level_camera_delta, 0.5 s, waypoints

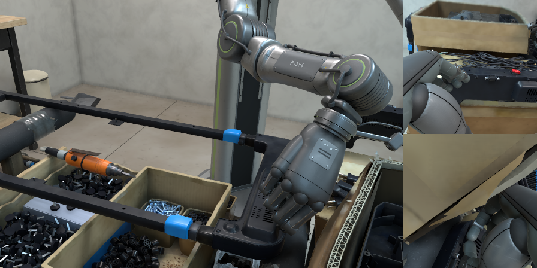R 146 387 457, -34 91 24, -39 9 -92, 0, tips 21 45 128, 22 64 130, 8 52 84, -12 48 75, -26 47 68. L 686 288 748, -65 76 -1, 10 10 99, 114, tips 18 13 147, 25 -124 148, 5 -124 149, -15 -125 145, -33 -123 122. Camera 596, 2 46 89, 100 -4 0

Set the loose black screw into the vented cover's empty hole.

R501504501t500501499i500498499m500500500r500500500l501500501 L500500500
